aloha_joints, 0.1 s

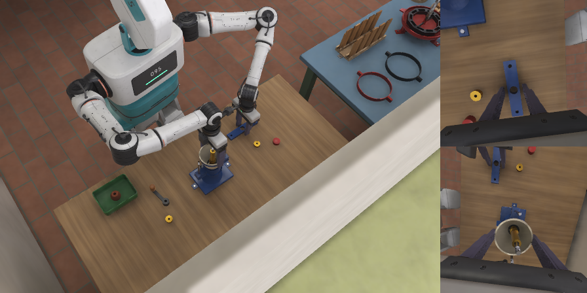R joints 103 11 -99 93 -81 83 -1, 438 4 181, 7 -1 -100, 99 -14 7, 97. L joints 94 57 -121 117 -101 64 -35, 375 264 14, -1 0 -100, -99 12 0, 49. Torso joints 339. Base. Camera 942 -532 1546, -32 37 -87, 70 71 4
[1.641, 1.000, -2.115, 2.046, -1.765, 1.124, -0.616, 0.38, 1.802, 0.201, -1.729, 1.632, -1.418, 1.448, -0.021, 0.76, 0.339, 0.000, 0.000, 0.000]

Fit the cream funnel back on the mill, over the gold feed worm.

[1.641, 1.000, -2.115, 2.047, -1.766, 1.124, -0.616, 0.38, 1.804, 0.203, -1.729, 1.648, -1.418, 1.446, -0.008, 0.68, 0.339, 0.000, 0.000, 0.000]
